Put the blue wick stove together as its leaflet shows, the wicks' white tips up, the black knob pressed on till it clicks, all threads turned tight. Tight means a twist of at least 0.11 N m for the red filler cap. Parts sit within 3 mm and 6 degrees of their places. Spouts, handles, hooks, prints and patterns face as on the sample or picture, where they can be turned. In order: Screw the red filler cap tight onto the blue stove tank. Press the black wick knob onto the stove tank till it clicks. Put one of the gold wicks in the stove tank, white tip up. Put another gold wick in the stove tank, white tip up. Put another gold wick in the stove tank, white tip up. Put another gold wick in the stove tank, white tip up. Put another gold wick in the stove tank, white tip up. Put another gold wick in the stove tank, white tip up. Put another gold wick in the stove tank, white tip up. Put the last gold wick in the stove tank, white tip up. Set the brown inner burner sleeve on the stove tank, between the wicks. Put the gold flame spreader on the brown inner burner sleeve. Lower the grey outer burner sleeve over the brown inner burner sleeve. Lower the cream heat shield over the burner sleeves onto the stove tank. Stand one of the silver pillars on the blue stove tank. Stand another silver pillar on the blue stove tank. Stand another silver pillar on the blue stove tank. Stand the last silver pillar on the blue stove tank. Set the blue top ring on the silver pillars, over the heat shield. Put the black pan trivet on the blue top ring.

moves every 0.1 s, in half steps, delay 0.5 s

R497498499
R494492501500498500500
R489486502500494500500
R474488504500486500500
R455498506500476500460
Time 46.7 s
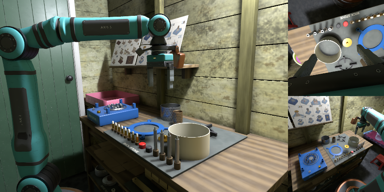C510 R512525436500600500443500582110

R439518511500466500460
R431538513500460500461
R434554514500456500500
R444568512500456500500
R459576513500456500500
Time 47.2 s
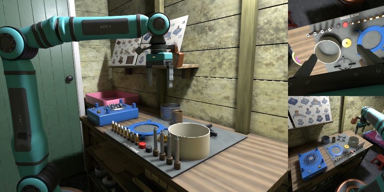C510 R511524437500600500440500580110

R476584514500456500500
R486588515500454500500
R494590513502454499500
R494588513502456499500
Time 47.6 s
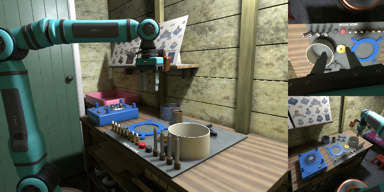C510 R501529439500600500424500565050

R491588512500456500500
R487588513500456500500
R484588512500456500500
R485586509502456499500
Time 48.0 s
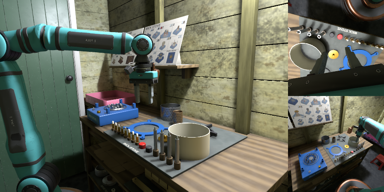C510 R495543441500600499409500542050

R485586506500454500500
R489586504500456500500
R490582503500460500500
R492570502500468500500
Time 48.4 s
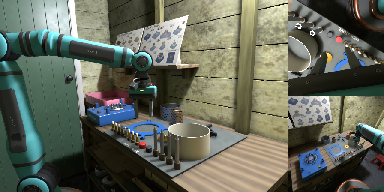C510 R494559443500600500401500517050

R496552500500478500500
R497532499500488500500
R497516499
hold
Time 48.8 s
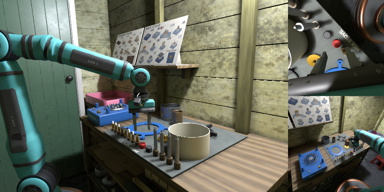C510 R492574445500600500401500490050

hold
hold
hold
hold
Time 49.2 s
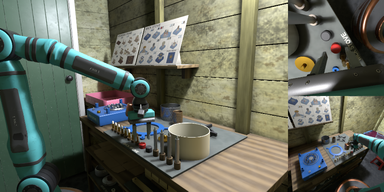C510 R492585445500600500403500475050

R497496499
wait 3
R499502498
R499508498
R499520498
R500530500
R500530500
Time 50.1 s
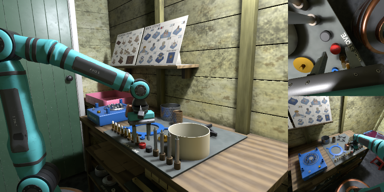C510 R491586445500600500403500474050

R498522501
R497512499
hold
hold
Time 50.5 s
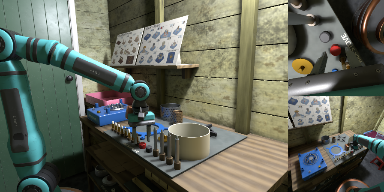C510 R492588445500600500403500474050

R498498501502500499477
hold
hold
hold
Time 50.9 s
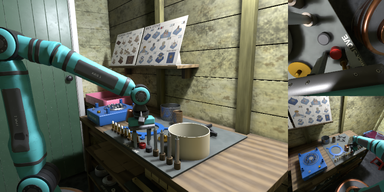C510 R492592445500600500403500474050

hold
hold
hold
hold
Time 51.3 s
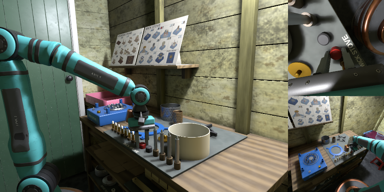C510 R492592445500600500403500474031

R499496498
R499484498500498500500
R499468498
R496436498500492500500
R495410496500488500500
R487398498500484500500
R477406504500482500500
R458428527500480500500
R439450555500478500500
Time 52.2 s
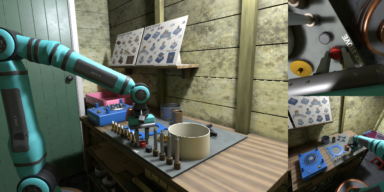C510 R492588445500600500404500473031

R422468581500478500500
R415478599500476500500
R413484608500474500500
R413488612500474500500
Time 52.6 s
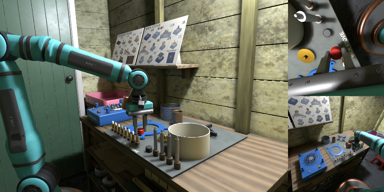C510 R488572446500600501407500463031

R414488614501474502500
R414488614501474502500
R417490615503472501500
R417492615503474501500
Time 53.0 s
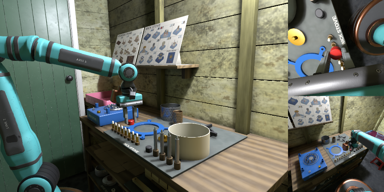C510 R475567461501600499413500450031

R415492616503474501500
R416492617501474502500
R416492617501472502500
R418494616502474503500
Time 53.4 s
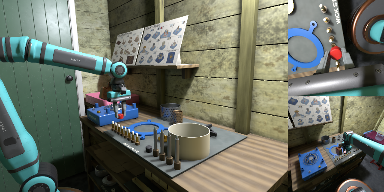C510 R461565480501600499422500437031

R418496616502474503500
R419498618503474501500
R420502620503474501500
R419504618501474502500
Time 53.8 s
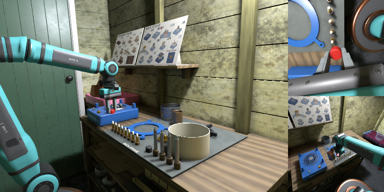C510 R448564500501600499433500426031

R425512612501474502500
R433518603501478502500
R450524576501484502500
R468524547
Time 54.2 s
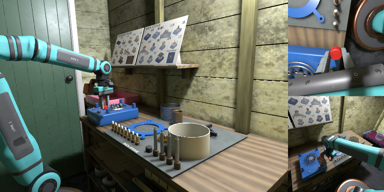C510 R436564518501600499443500418031

R484518521
hold
R498502501
hold
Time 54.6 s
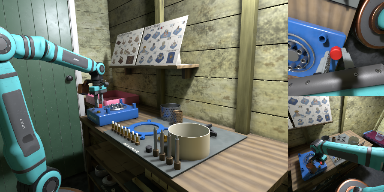C510 R424566536501600499456500410031

hold
hold
hold
hold
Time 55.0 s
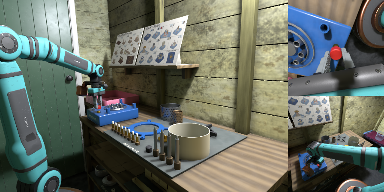C510 R421569541500600500458500409031

hold
R501502497
R501508497
R502516496
R501522497
R501522497
R499518498
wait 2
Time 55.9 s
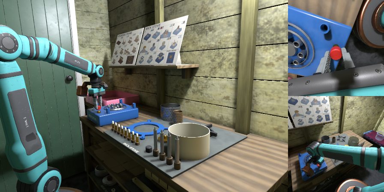C510 R421570541500600500458500409031

hold
R499500498502524499500
R499500498502552499500
R499500498502586499500
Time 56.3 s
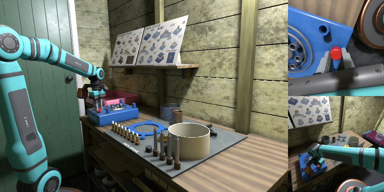C510 R422574541500600500458500409031

R499500498502610499500
R499502498502626499500
R499502498502632499500
R499502498502634499500
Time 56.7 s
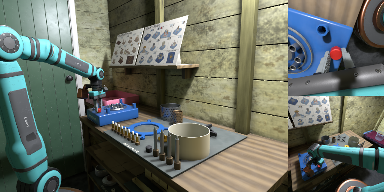C510 R421574540500600500448500415031

R499502498502634499500
R499502498500634500500
R499502498500634500500
R499500498499634498500
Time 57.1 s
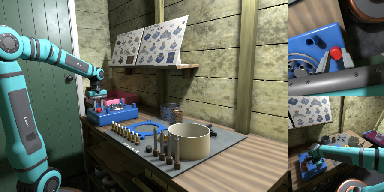C510 R421574540500600500406500467031

R499500498499634498500
R499500498500634500500
R501500497500634500500
R501500497499634498500
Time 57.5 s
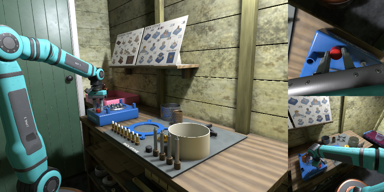C510 R421574540500600500406500535031

R501500497499634498500
R501500497499636498500
R501500497500636500500
R501500497500634500500
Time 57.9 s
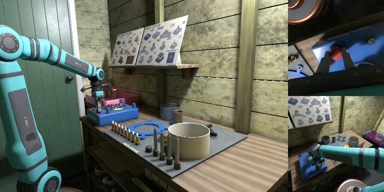C510 R421574540500600500468500595031

R501500497500634500500
R501500497500634500500
R501500497500632500500
R501500497500616500500
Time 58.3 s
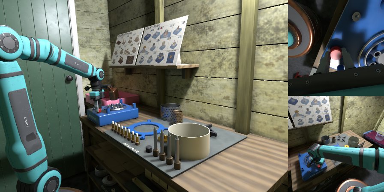C510 R421574541500600500545500589031

R501500497500596500500
R501500497500562500500
R501500497498532501510
R501500497500510500509
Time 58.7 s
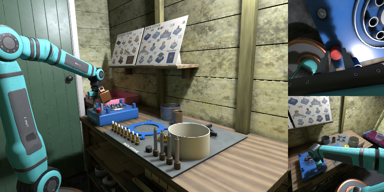C510 R421574541500600501591500541031

R499500498
hold
R499498498500496500500
R499498498500476500500
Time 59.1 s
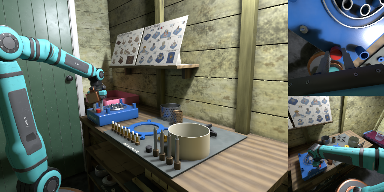C510 R421574541500600501600500490033

R499498498500452500500
R499496498499418498500
R499496498499394498500
R499498498500378500500
